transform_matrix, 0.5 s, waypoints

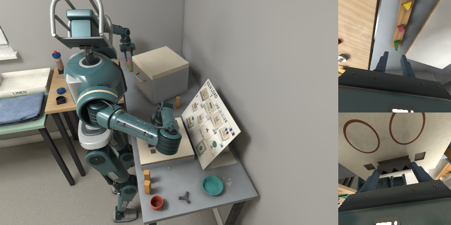R 256 -144 92, -40 0 -92, 1 -100 -1, 87. L 214 667 100, 3 -21 -98, 99 17 0, 34. Base. Camera 176 -957 1038, 16 71 -69, 98 -21 0
right matrix: 0.916 0.015 -0.401 0.256 0.017 -1.000 0.003 -0.144 -0.401 -0.010 -0.916 0.092; gripper: 0.087
left matrix: -0.163 0.986 0.032 0.214 0.964 0.167 -0.206 0.667 -0.208 -0.002 -0.978 0.100; gripper: 0.034
base: 0.000 0.000 0.000

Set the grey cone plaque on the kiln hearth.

right matrix: 0.911 0.006 -0.413 0.256 0.004 -1.000 -0.005 -0.142 -0.413 0.003 -0.911 0.082; gripper: 0.077
left matrix: -0.163 0.986 0.032 0.214 0.964 0.167 -0.206 0.667 -0.209 -0.002 -0.978 0.100
